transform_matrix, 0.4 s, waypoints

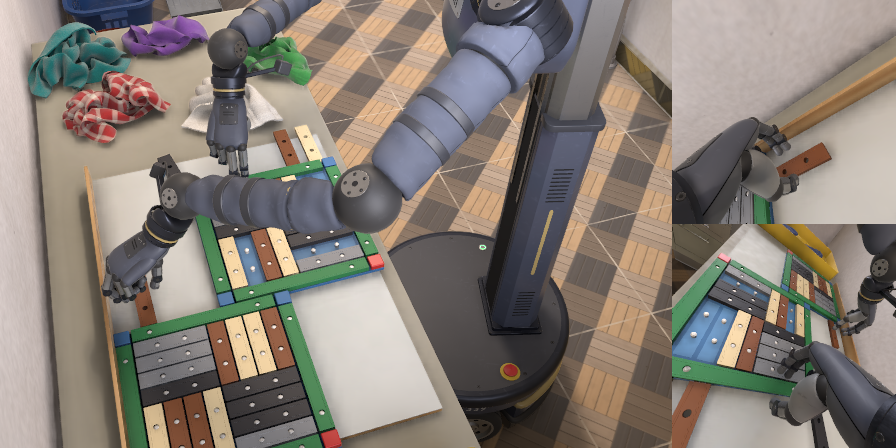R 509 39 810, 0 -11 -99, 5 99 -11, 36, tips 15 22 124, 23 73 126, 7 73 126, -10 40 66, -21 40 59. L 673 325 789, 0 0 -100, -93 -37 -1, 36, tips 15 -21 124, 23 -72 125, 6 -72 125, -10 -40 66, -22 -39 60. Base. Camera 363 1127 1810, -2 -68 -74, -100 3 0
right matrix: -0.999 0.045 -0.004 0.509 0.046 0.993 -0.105 0.039 -0.001 -0.105 -0.994 0.810; gripper: 0.036; thumb: 0.015 0.022 0.124; index: 0.023 0.073 0.126; middle: 0.007 0.073 0.126; ring: -0.010 0.040 0.066; little: -0.021 0.040 0.059
left matrix: 0.367 -0.930 0.005 0.673 -0.930 -0.367 0.002 0.325 0.000 -0.005 -1.000 0.789; gripper: 0.036; thumb: 0.015 -0.021 0.124; index: 0.023 -0.072 0.125; middle: 0.006 -0.072 0.125; ring: -0.010 -0.040 0.066; little: -0.022 -0.039 0.060
base: 0.000 0.000 0.000

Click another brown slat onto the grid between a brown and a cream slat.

right matrix: -0.941 0.336 -0.028 0.488 0.337 0.938 -0.076 0.015 0.001 -0.081 -0.997 0.810; thumb: 0.015 0.021 0.124
left gripper: 0.037; index: 0.024 -0.073 0.125; middle: 0.006 -0.073 0.125; little: -0.021 -0.039 0.059
